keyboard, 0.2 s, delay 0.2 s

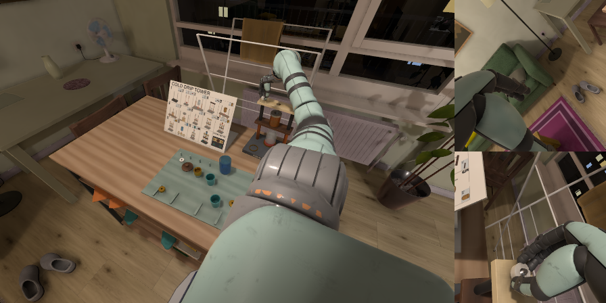R 164 420 747, 0 100 0, -30 0 95, 15, tips 13 25 104, 20 52 106, 6 54 105. L -562 170 -152, 0 100 0, 89 0 -45, 81, tips 13 10 103, 18 -89 104, 3 -90 105. Base. Head -63 46. Camera 697, 0 72 69, 100 0 0

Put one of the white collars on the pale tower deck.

R> d1 f2 x15
